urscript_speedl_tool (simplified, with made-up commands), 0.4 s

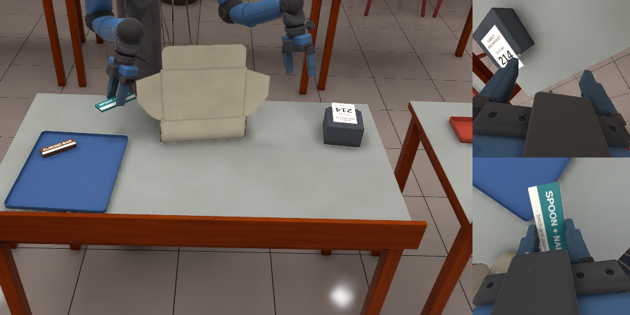R -334 922 1404, -25 94 -23, -69 -1 72, 41. L 259 874 1544, 22 94 -26, -61 34 72, 94. Base. Camera 1045, 3 63 78, 100 -5 0

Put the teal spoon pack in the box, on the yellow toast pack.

right: speedl(in_tool([-0.194, -0.127, -0.066, 0.24, 0.01, -0.67]), a=5)
right: rq_move(147)
left: speedl(in_tool([0.000, 0.000, 0.000, 0.00, 0.00, 0.00]), a=5)
left: rq_move(0)
set_base([0.000, 0.000, 0.000])
